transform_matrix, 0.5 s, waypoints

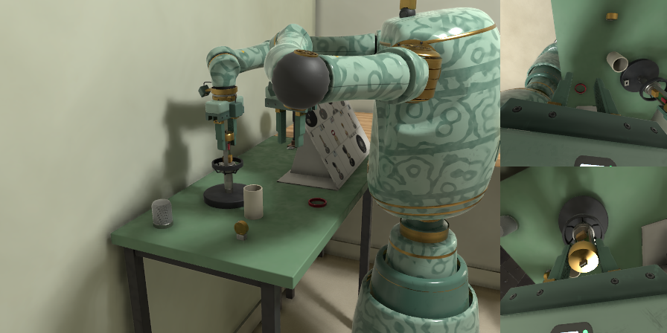R 525 79 163, 0 0 -100, -30 -95 0, 40. L 325 218 221, 1 0 -100, 90 -43 1, 37. Base. Camera 124 1264 528, 26 -91 -33, -96 -26 -3
right matrix: 0.953 -0.301 0.000 0.525 -0.301 -0.953 -0.004 0.079 0.001 0.003 -1.000 0.163; gripper: 0.040
left matrix: 0.426 0.905 0.009 0.325 0.905 -0.426 0.001 0.218 0.005 0.008 -1.000 0.221; gripper: 0.037
base: 0.000 0.000 0.000

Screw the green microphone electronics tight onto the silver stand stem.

right matrix: 0.943 -0.331 -0.001 0.525 -0.331 -0.943 -0.004 0.079 0.000 0.004 -1.000 0.162; gripper: 0.053
left matrix: 0.425 0.905 0.025 0.325 0.905 -0.425 -0.001 0.218 0.009 0.023 -1.000 0.220
